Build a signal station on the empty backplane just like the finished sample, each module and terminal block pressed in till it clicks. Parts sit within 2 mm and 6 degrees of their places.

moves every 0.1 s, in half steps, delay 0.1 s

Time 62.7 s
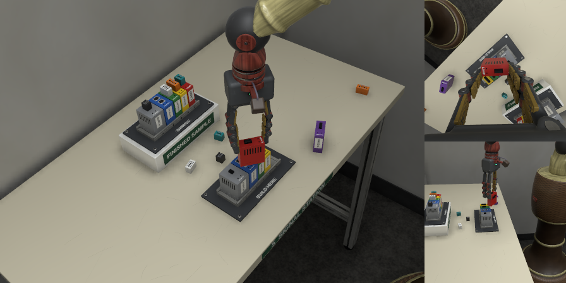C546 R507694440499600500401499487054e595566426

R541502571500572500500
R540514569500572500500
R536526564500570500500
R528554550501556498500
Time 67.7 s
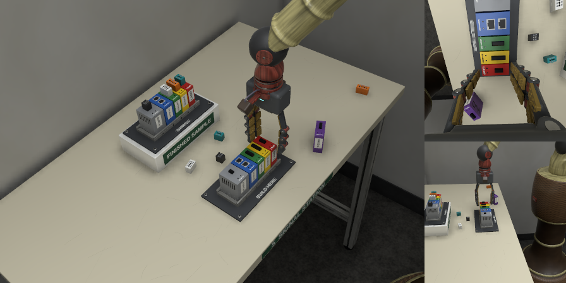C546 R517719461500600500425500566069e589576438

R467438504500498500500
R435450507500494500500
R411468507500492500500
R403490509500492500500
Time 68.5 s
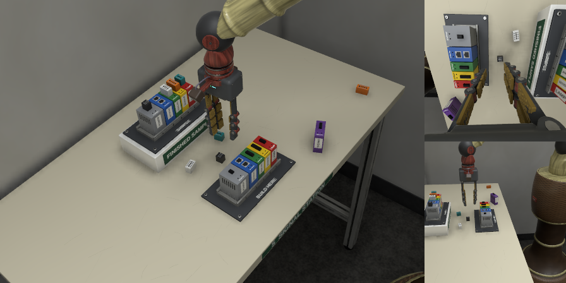C546 R490712464501600500420501560039e578584439

R487560502501496503500
R499546502
R501528503
R503512502
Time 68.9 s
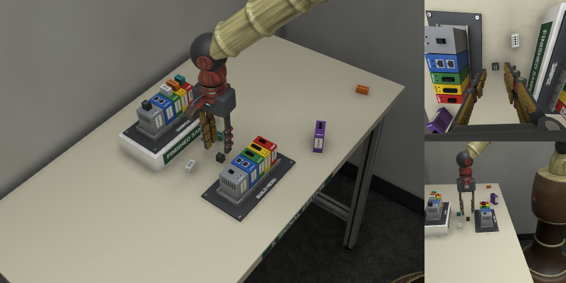C546 R487724464501600500419501558039e571594440

hold
R503498499
Re489504503
hold
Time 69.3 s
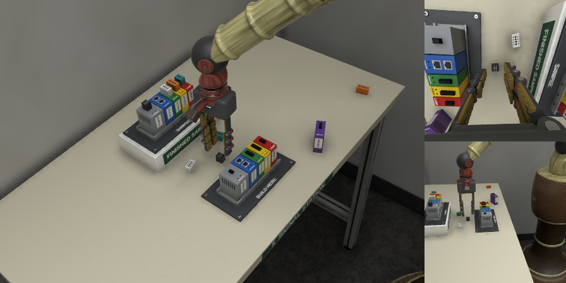C546 R487725464500600500419500558039e571595440

hold
R503508502
R503520502
R503528502
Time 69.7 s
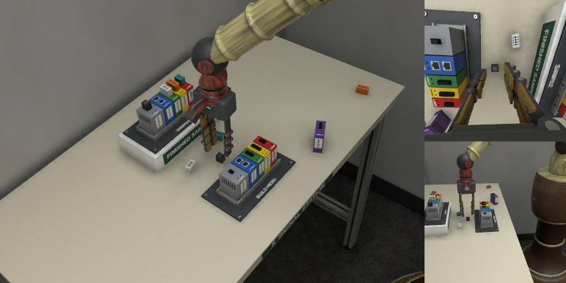C546 R487727464500600500419500558039e570595440

R503524502
R503518502
R504512500499498502471
R503506499
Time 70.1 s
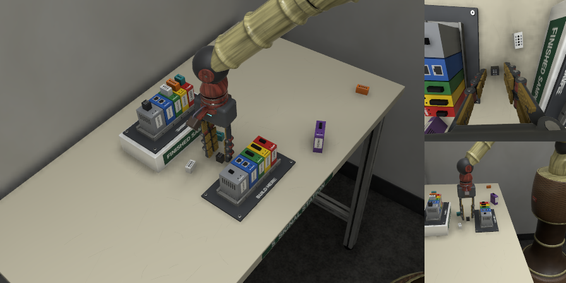C546 R487732464500600500419500558039e569598441

R503502499500500500500
hold
hold
hold
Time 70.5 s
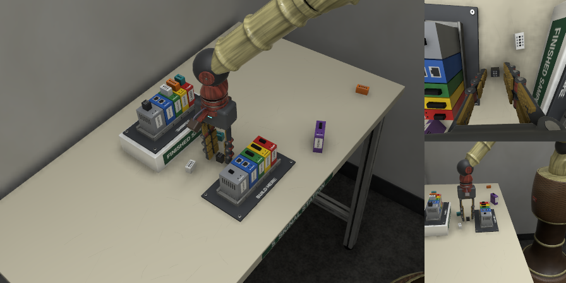C546 R487733464500600500418500558035e568599441

R503496502
hold
hold
hold
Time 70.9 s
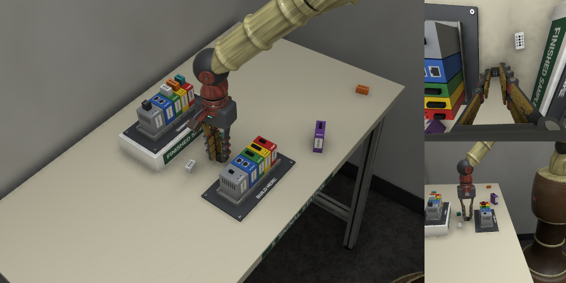C546 R487733464500600500418500558018e568599441

hold
R503474499
R505450496
R507416485500504500500
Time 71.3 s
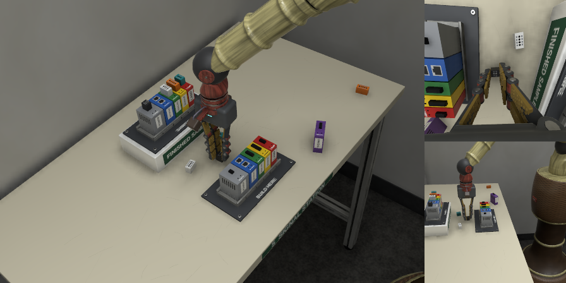C546 R487731464500600500418500558018e568598441

R514402469500508500500
R519402446500510500500
R525420424500508500500
R526444411499508497500
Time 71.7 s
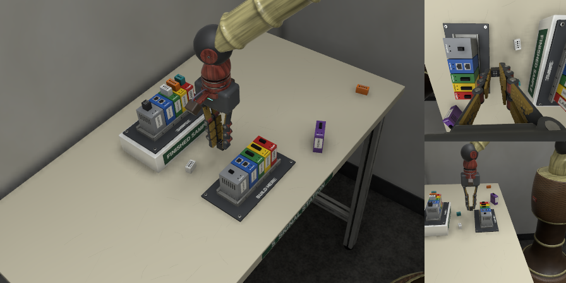C546 R489713456499600500422499562018e575586436

R525464412499508497500
R523486427
R519502446498502499500
R511514470
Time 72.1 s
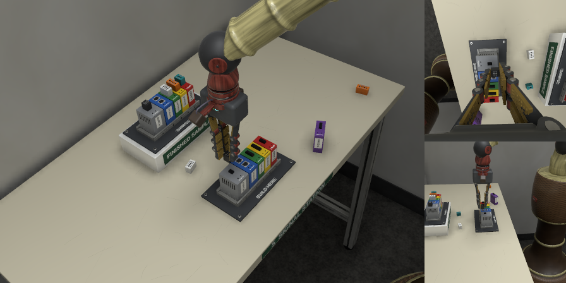C546 R494707440500600501424500565018e580578427

R506520490
R503514499
hold
R504496500
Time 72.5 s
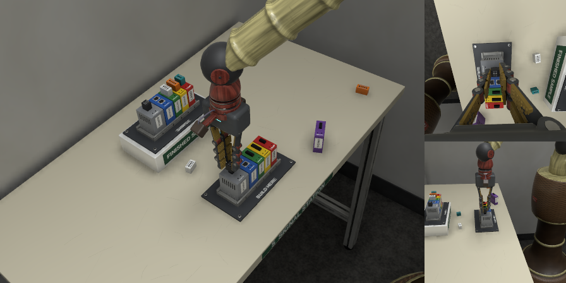C546 R494711437501600500424500565018e579579426

hold
hold
hold
R503500499
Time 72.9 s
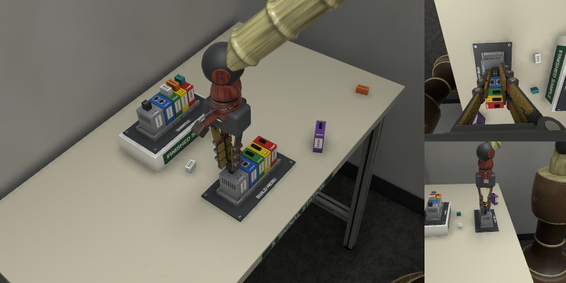C546 R494711437500600500424500565018e580579426

R504502500
R504504500
R504502500
R503504499
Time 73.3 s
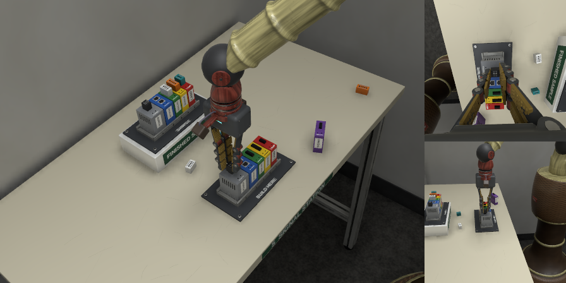C546 R494712437501600500424500565018e579580426

R503504499
R504506500
R504506500
R504502500
